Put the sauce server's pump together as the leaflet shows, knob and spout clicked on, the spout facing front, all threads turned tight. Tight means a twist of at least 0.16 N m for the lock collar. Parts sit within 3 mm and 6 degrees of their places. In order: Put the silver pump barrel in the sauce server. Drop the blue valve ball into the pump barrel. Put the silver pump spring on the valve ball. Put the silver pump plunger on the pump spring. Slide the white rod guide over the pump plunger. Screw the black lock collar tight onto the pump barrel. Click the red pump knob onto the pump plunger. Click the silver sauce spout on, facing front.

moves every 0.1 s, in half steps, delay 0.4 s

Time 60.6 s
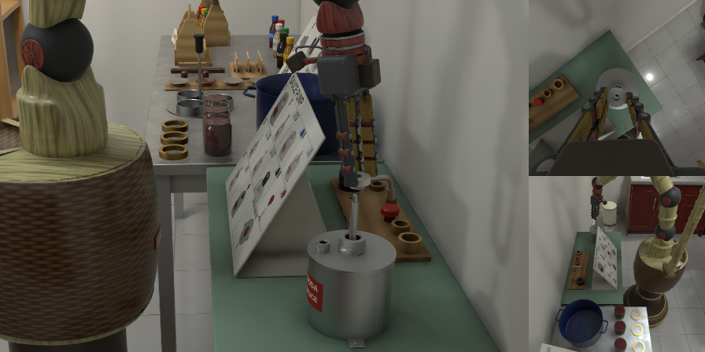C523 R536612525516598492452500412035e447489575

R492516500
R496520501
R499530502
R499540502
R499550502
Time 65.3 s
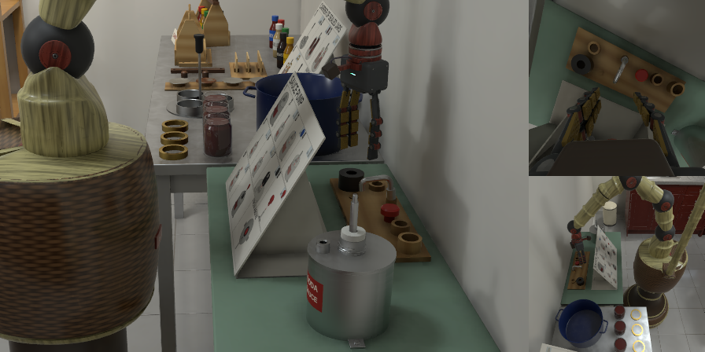C523 R550641627502600501558500419066e471503611

R500548560502484500500
R500540535502490500500
R501522512
R499506502502498500500
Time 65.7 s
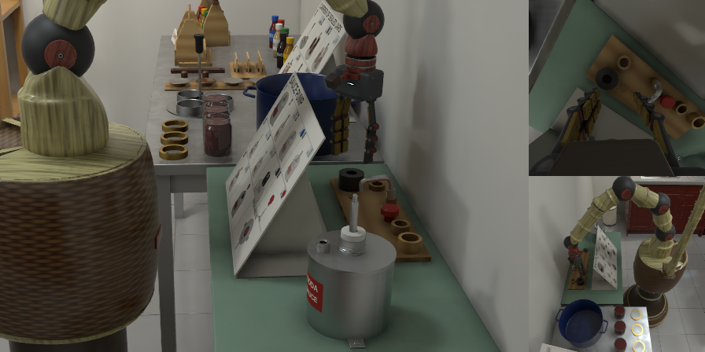C523 R551652647500600499572500431066e478511623

hold
hold
hold
hold
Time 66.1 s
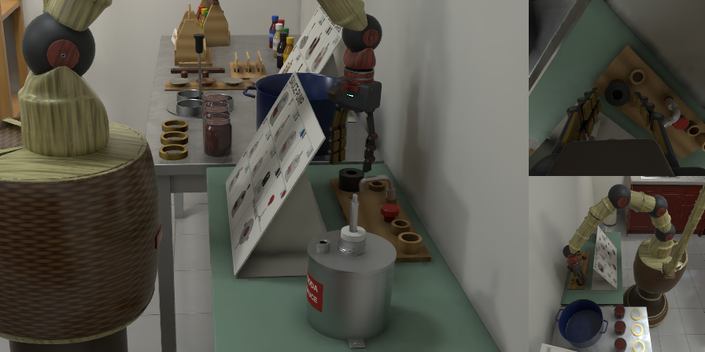C523 R551658652500600500576500435066e480515626

R499496496
R499496494
hold
hold
hold
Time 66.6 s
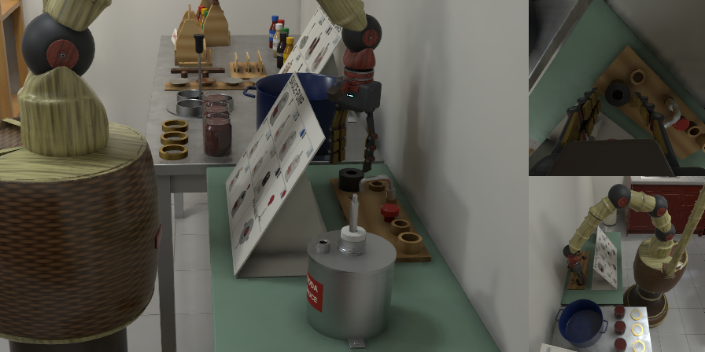C523 R551658652500600500576500435066e481515626

R498512499
R500528498
R497534497
R500524498
R498512499
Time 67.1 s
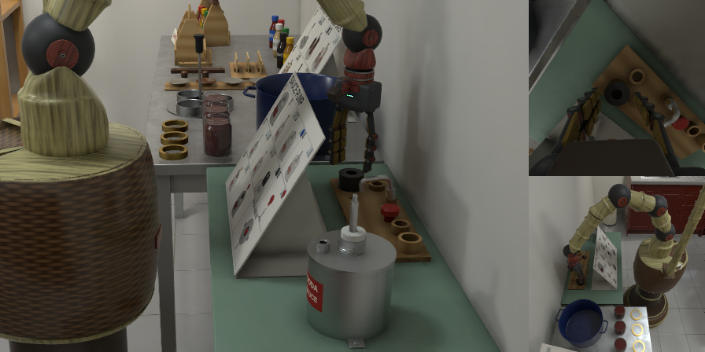C523 R551658651500600500576500435066e481516626

hold
hold
R498496499500500498485
hold
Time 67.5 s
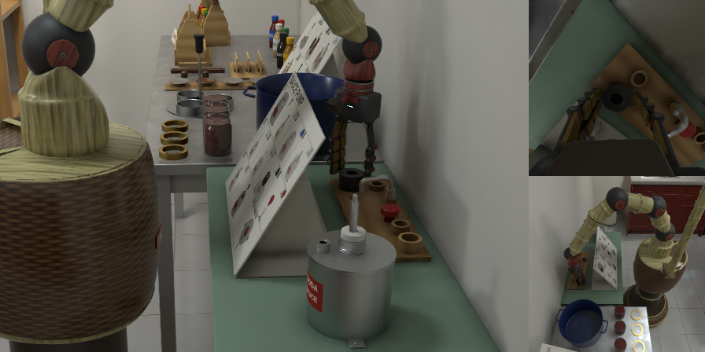C523 R551665651499600500576500435066e483519627

hold
hold
hold
hold
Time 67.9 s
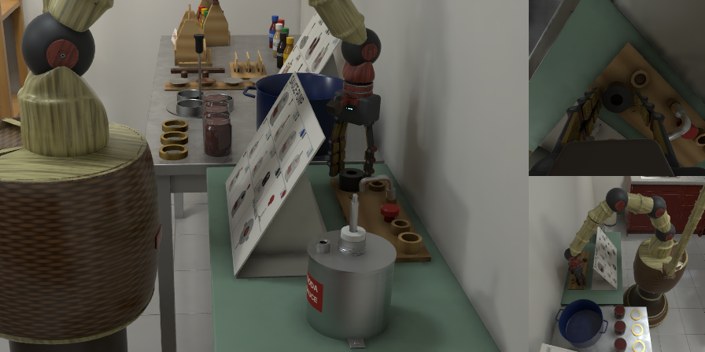C523 R551666651500600500576500435066e483519627

hold
hold
hold
hold
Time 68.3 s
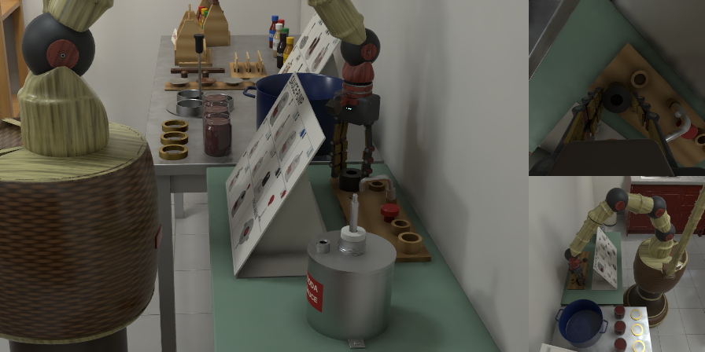C523 R551666651500600500576500435055e483519627

R499474496
R498448490
R495422472
R492414451
R495414431
R498422416500500502500
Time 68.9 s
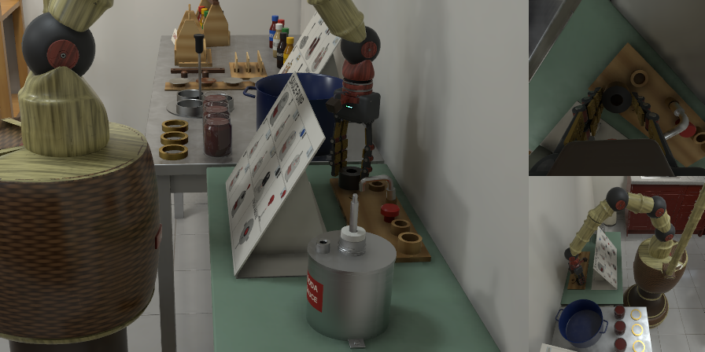C523 R551661651501600500576499435054e481516626

R499432407
R500438403
R498444400498496500500
R499446397498490500500
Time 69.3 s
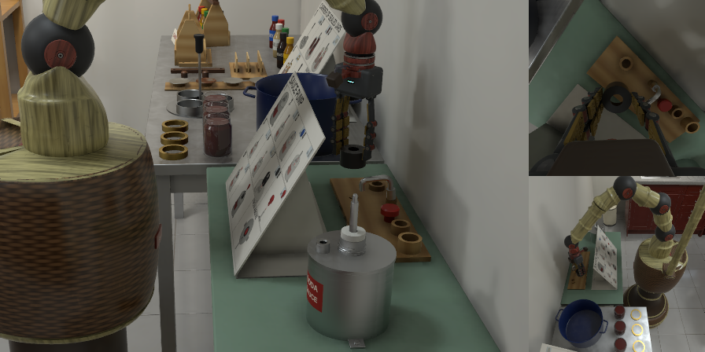C523 R550644638501600500576500435054e473506617

R499448395498484500500
R498452393498482500500
R496456394498480500500
R498458393500478500500
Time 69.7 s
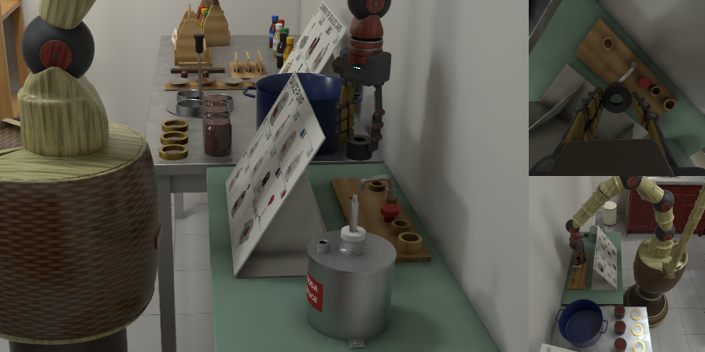C523 R550633618500600501578500437054e467499607

R498458391500476500500
R495460390498474500500
R493462390498474500500
R491464391498474500500
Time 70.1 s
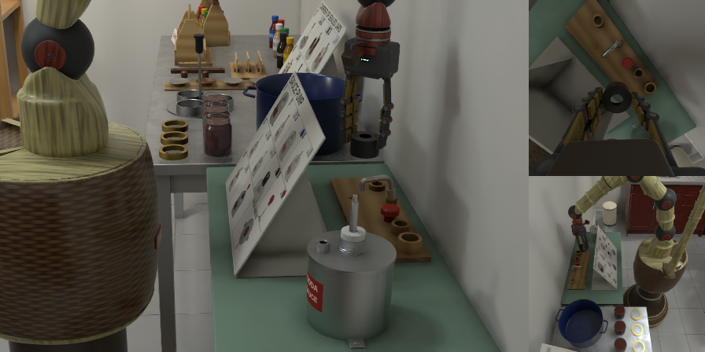C523 R550624596500600501586500449054e463495597

R489466389498474500500
R487466390498474500500
R485468390500474500500
R481470391500476500500
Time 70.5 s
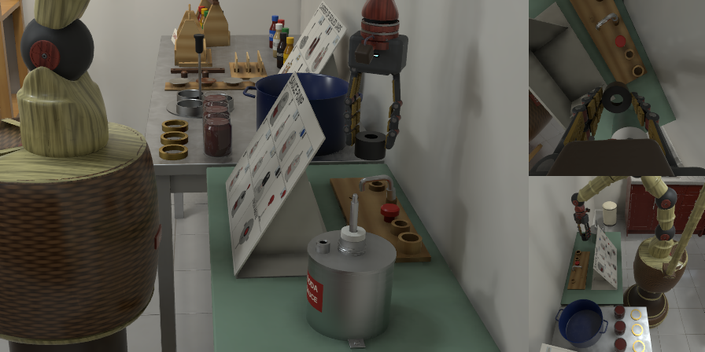C523 R549617574500600501594500466054e460493589

R475474391498478499500
R471478392498478499500
R466484397498480500500
R465492408498484500500
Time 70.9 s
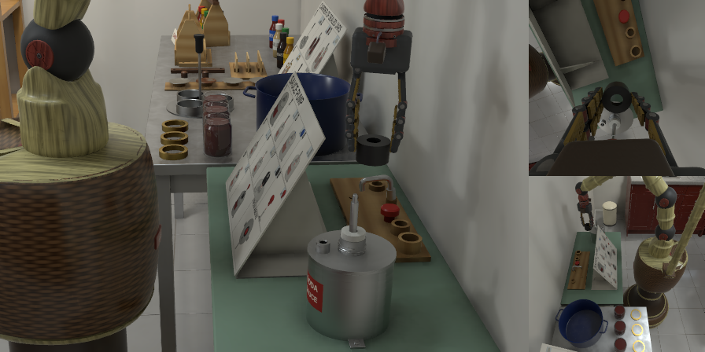C523 R546610551500600501599500484054e458492581

R468506432498488500500
R475514459498492500500
R485510483
R495502497
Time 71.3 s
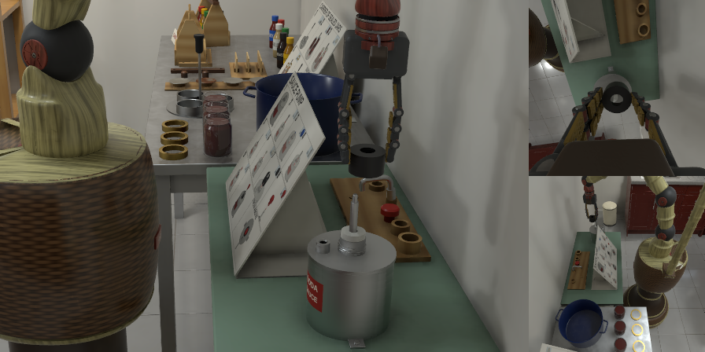C523 R539607529500600501600500498054e455493573

hold
hold
hold
hold
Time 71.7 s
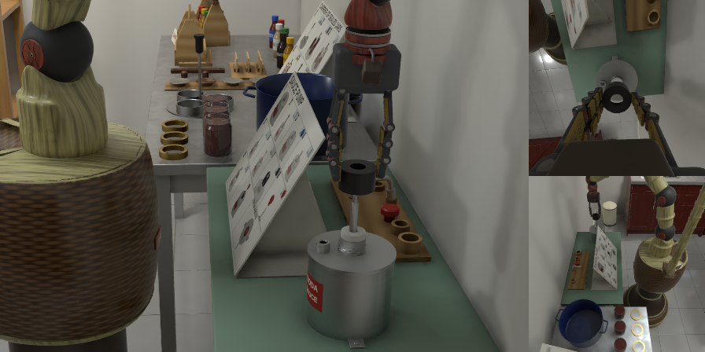C523 R536610523500600500600500501054e455493571

R497494505
R498494507
hold
hold
hold
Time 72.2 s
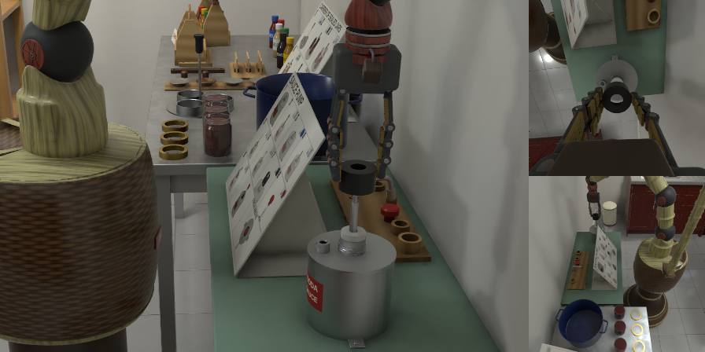C523 R536610523500600500600500501054e455493571

R497514503
R497532503
R497550503
R499556502
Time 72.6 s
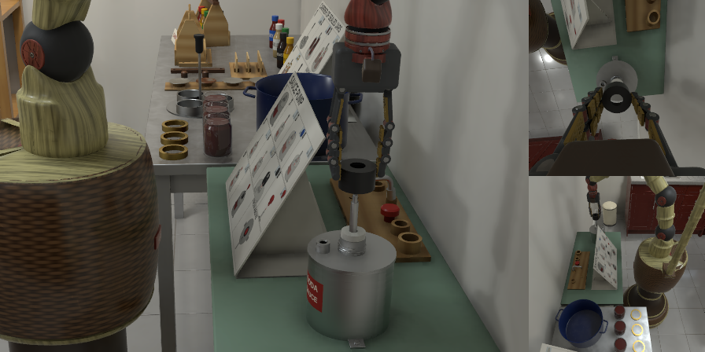C523 R536610524500600500600500501054e455493571

R497562503
R497558503
R497550503
R495544503
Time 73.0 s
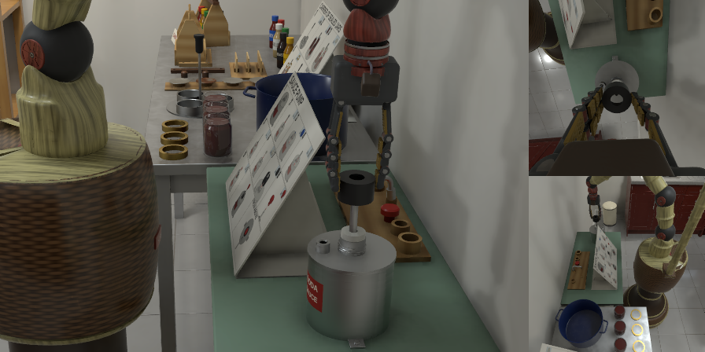C523 R536618524500600500600500501054e458496569

R497530503
R499516502500508500500
R499506502500546500500
R499500502498586500500
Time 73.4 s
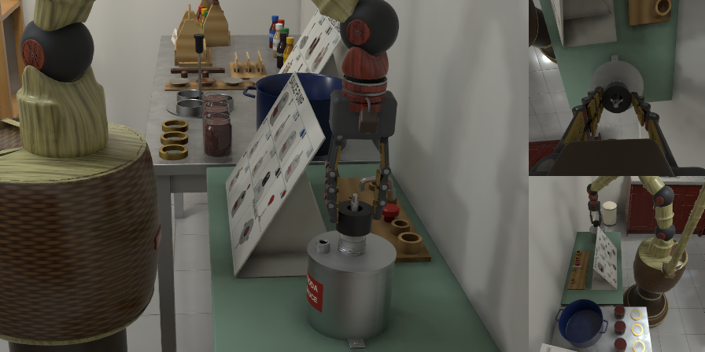C523 R536630524499600500600501501054e462500567

R498498500498608500500
R498498500498612500500
R498498500500614500500
R498498500498614500500
